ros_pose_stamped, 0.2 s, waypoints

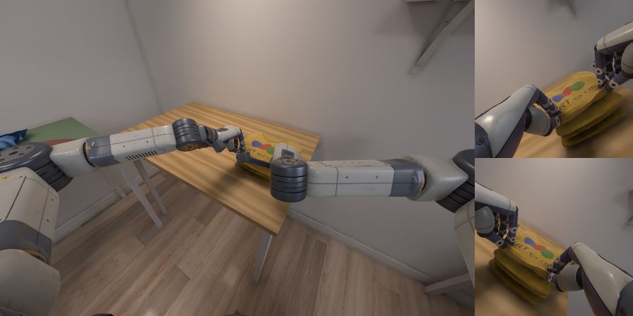R 540 -45 97, 45 9 -89, 87 -25 42, 1, tips 16 41 124, 22 54 127, 5 58 125, -12 49 121, -28 50 109. L 602 76 96, 27 -37 -89, -77 47 -43, 0, tips 16 -38 124, 22 -53 126, 6 -54 126, -13 -47 122, -28 -49 109. Base. Head 9 40. Camera 134 13 454, 76 12 -64, 16 -99 0
right_pose: {position: {x: 0.5403, y: -0.0449, z: 0.0965}, orientation: {x: 0.761, y: 0.604, z: 0.211, w: 0.109}}
right_gripper: {position: 0.0006}
right_thumb: {thumb_x: 0.0162, thumb_y: 0.0406, thumb_z: 0.1244}
right_index: {index_x: 0.0217, index_y: 0.0544, index_z: 0.1268}
right_middle: {middle_x: 0.0046, middle_y: 0.0579, middle_z: 0.1246}
right_ring: {ring_x: -0.0124, ring_y: 0.0486, ring_z: 0.1213}
right_little: {little_x: -0.0280, little_y: 0.0505, little_z: 0.1094}
left_pose: {position: {x: 0.6015, y: 0.0758, z: 0.0963}, orientation: {x: -0.460, y: 0.857, z: -0.232, w: 0.032}}
left_gripper: {position: 0.0005}
left_thumb: {thumb_x: 0.0162, thumb_y: -0.0379, thumb_z: 0.1243}
left_index: {index_x: 0.0218, index_y: -0.0530, index_z: 0.1264}
left_middle: {middle_x: 0.0058, middle_y: -0.0538, middle_z: 0.1258}
left_ring: {ring_x: -0.0130, ring_y: -0.0470, ring_z: 0.1220}
left_little: {little_x: -0.0276, little_y: -0.0489, little_z: 0.1092}
base: {forward: 0.0000, left: 0.0000, turn_left: 0.000}
head: {pan: 0.160, tilt: 0.700}

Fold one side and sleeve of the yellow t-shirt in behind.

right_pose: {position: {x: 0.5358, y: -0.0425, z: 0.0947}, orientation: {x: 0.759, y: 0.605, z: 0.213, w: 0.109}}
right_gripper: {position: 0.0000}
right_thumb: {thumb_x: 0.0199, thumb_y: 0.0780, thumb_z: 0.1035}
right_index: {index_x: 0.0185, index_y: 0.0272, index_z: 0.1138}
right_middle: {middle_x: 0.0050, middle_y: 0.0493, middle_z: 0.1212}
right_ring: {ring_x: -0.0120, ring_y: 0.0487, ring_z: 0.1220}
right_little: {little_x: -0.0280, little_y: 0.0509, little_z: 0.1094}
left_pose: {position: {x: 0.5971, y: 0.0781, z: 0.0943}, orientation: {x: -0.461, y: 0.858, z: -0.227, w: 0.030}}
left_gripper: {position: 0.0000}
left_thumb: {thumb_x: 0.0206, thumb_y: -0.0754, thumb_z: 0.1040}
left_index: {index_x: 0.0186, index_y: -0.0286, index_z: 0.1147}
left_middle: {middle_x: 0.0052, middle_y: -0.0423, middle_z: 0.1198}
left_ring: {ring_x: -0.0130, ring_y: -0.0469, ring_z: 0.1220}
left_little: {little_x: -0.0272, little_y: -0.0493, little_z: 0.1091}
